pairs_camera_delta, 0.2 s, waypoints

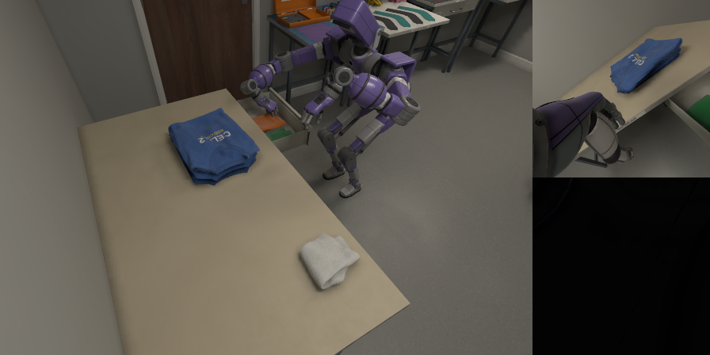R 33 -367 1747, 13 41 90, 88 37 -29, 5, tips 16 33 123, 16 62 124, 6 43 73, -10 41 65. L 185 -222 1263, -2 69 73, 87 -34 35, 42, tips 15 -18 124, 21 -75 126, 4 -76 125, -13 -76 122. Base. Camera 1697, 2 -69 -73

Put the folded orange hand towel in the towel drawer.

R: position x=-2 y=+1 z=+2 rotation rx=+0.1 ry=+0.0 rz=+0.1 grip=-5 thumb thumb_x=+2 thumb_y=+17 thumb_z=-5 index index_x=+3 index_y=-16 index_z=-5 middle middle_x=+0 middle_y=+0 middle_z=-3 ring ring_x=+0 ring_y=+0 ring_z=-3 | L: position x=+0 y=+0 z=+0 grip=+1 thumb thumb_x=+0 thumb_y=+0 thumb_z=+0 index index_x=+0 index_y=+0 index_z=+0 middle middle_x=+0 middle_y=+0 middle_z=+0 ring ring_x=+0 ring_y=+0 ring_z=+0 | base forward=+0 left=+0 turn_left=+0.0
